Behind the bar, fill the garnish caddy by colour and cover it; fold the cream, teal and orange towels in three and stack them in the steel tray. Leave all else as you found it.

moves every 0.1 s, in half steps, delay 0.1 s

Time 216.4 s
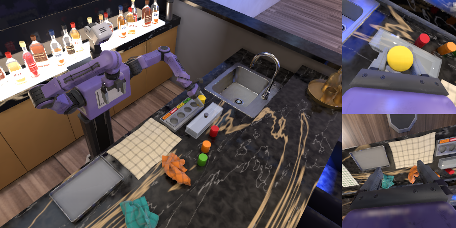C547 R451707469500600500566500575094e380687443 L577779543570566473464500407056e508750636

L422556522e453532531
L435566521
L446566517
L459556512
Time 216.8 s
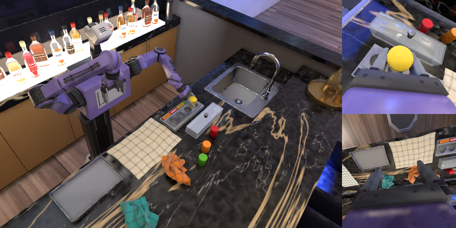C547 R451707469500600500566500575094e379687443 L567788546570567473464500407056e502754640

L470542508
L482524505
hold
hold
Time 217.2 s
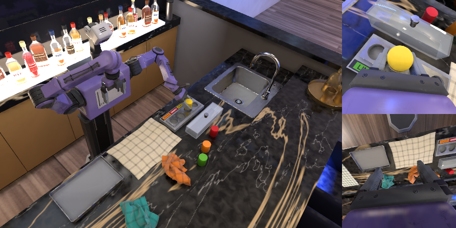C547 R451707469500600500566500575094e379687443 L562795548569567473464500407056e497757642

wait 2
L500504500
L500508500
L498514499
L498514499
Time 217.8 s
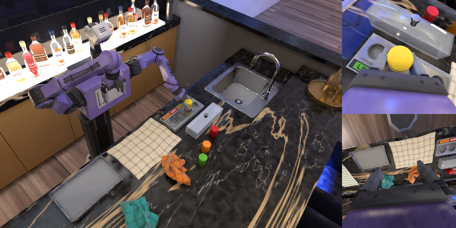C547 R451707469500600500566500575094e379687443 L562796548569567473464500407056e497757642

L498514499
L500514500
L500514500
L500514500
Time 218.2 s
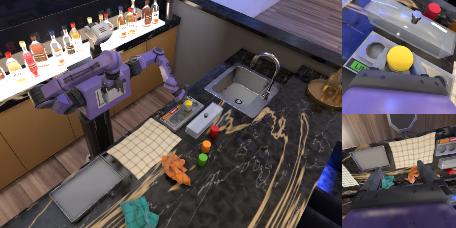C547 R451707469500600500566500575094e379687443 L562798548569567473464500407056e497757642

L500514500
L498514499
L500514500
L498512499
